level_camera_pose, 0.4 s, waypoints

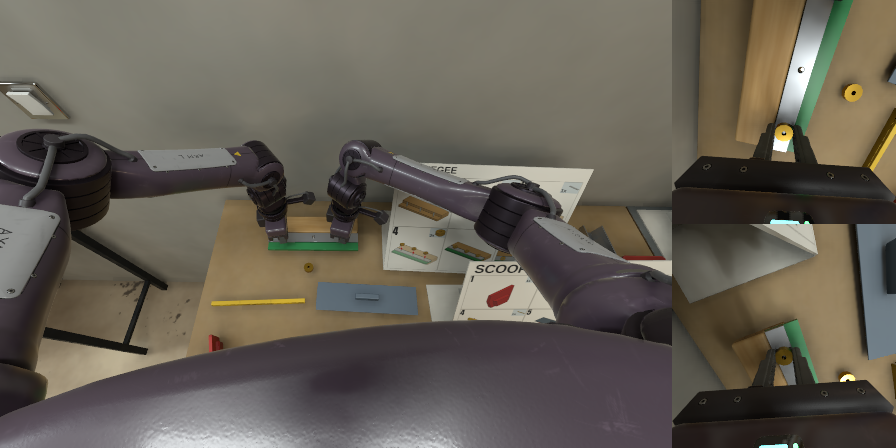R 23 702 366, 0 100 0, -28 0 -96, 23. L -147 702 368, 0 100 0, 16 0 -99, 25. Base. Head -8 60. Camera 1584, 0 87 50, 100 0 0
R506675342500600500472500404023 L463676342500600500516500401025 B500500500 E500500

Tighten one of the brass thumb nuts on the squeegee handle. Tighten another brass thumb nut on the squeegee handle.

R506676342500600500411500455013 L463675342499600500449500414013 E499500
